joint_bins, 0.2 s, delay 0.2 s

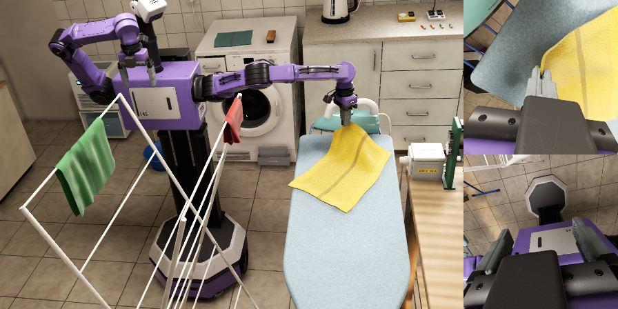R joints 157 13 81 88 18 -124 119, 284 30 1279, 0 0 -100, 0 -100 0, 94. L joints 128 41 -96 82 89 -90 28, 96 762 991, 5 4 -100, 84 53 6, 4. Torso joints 724. Camera 1804 747 2028, -80 -22 -56, -18 98 -12

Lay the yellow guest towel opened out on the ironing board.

128 129 128 129 128 128 128 255 118 130 135 136 124 142 117 0 128
